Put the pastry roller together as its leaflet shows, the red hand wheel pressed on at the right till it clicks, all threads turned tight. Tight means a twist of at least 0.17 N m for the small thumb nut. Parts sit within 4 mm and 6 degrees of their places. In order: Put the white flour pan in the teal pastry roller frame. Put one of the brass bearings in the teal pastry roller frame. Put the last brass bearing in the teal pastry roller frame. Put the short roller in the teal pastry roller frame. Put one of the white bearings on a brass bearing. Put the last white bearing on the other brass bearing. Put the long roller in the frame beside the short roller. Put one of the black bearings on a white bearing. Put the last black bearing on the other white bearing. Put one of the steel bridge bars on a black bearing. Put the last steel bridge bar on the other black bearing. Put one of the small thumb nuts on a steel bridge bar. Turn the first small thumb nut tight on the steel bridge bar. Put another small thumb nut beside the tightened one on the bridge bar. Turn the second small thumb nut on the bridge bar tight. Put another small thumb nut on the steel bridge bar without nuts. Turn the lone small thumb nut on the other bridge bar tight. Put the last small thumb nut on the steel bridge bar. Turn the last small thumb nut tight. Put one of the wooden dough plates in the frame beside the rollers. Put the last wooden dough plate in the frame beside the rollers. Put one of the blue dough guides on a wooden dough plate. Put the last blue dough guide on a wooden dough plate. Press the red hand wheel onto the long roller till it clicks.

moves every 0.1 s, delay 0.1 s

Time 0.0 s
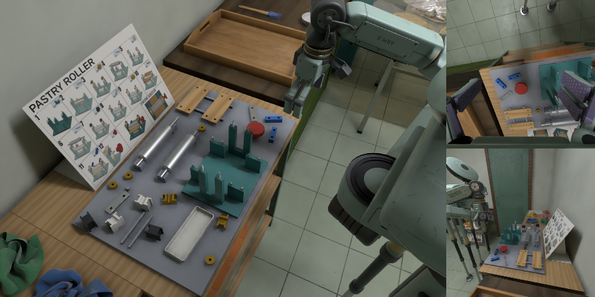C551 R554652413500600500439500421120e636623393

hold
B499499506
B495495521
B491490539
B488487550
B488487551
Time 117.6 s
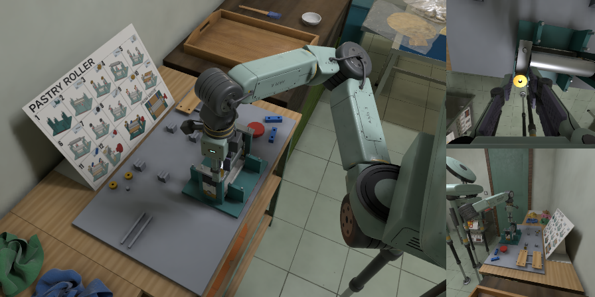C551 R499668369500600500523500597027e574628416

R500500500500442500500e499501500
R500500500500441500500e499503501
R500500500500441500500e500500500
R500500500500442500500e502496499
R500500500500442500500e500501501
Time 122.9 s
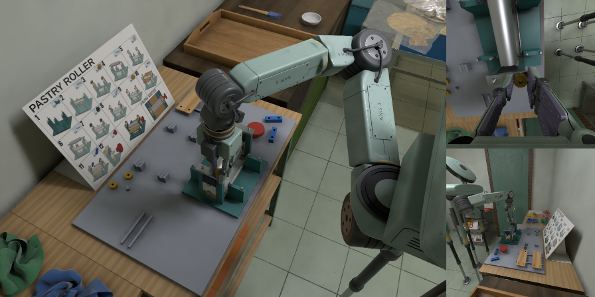C551 R499668369500600500581500441025e579616411

R500500499500456500500
R500500500500444500500
R500501500500441500500
R500500500500442500500e492517506
R500500500500441500500e497504501
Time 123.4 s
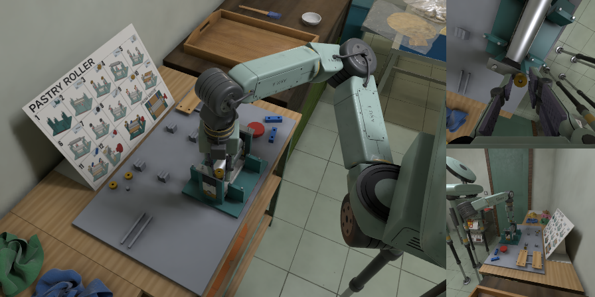C551 R499668369500600500600500506027e574627416

R500500500500442500500e498502500
R500500500500441500500e499501500
R499500500500441500500e500500500
R500500500500442500500e500500500
R500500499500441500500e502498500
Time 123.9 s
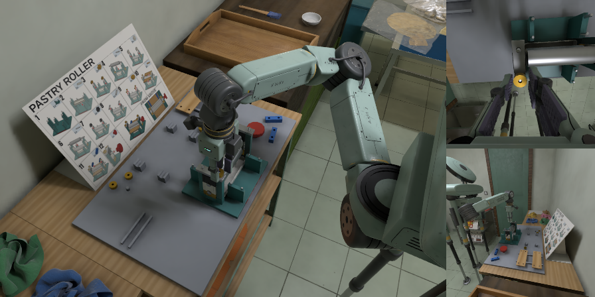C551 R499668369500600500543500590027e573629416

R500500500500442501500e501502501
R500500500500441500500e499502501
R500500500500441500500e500499500
R500500500500441500500e501497499
R500500500500442500500e501500500
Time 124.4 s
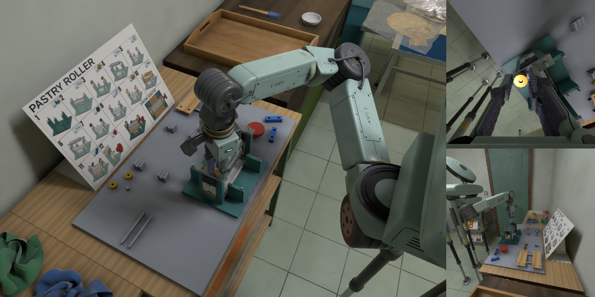C551 R499668369500600500443500582027e573629416

R500500500500442500500e501498499
R500500500500442500500e499500500
R500500500500442500500e499502501
R500500500500442500500e501499500
R500500500500443500500e502497499
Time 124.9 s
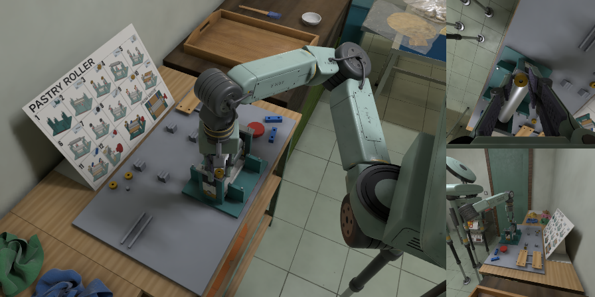C551 R499668369500600500401500490027e573629416

R500500500500441500500e501501501
R500500500500442500500e501501501
R500500500500441500500e500501501
R500500500500441500500e500500500
R500500500500446500489
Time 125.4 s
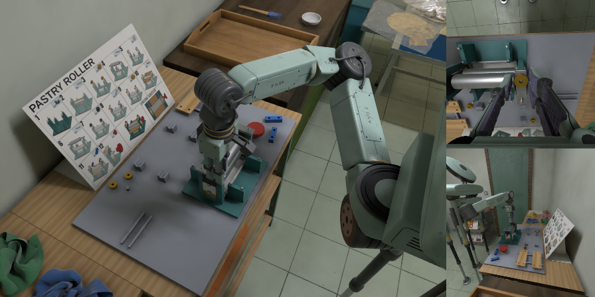C551 R499668369500600500459500409027e573629416

R500500500500465500500
hold
hold
hold
R500500500500500500493
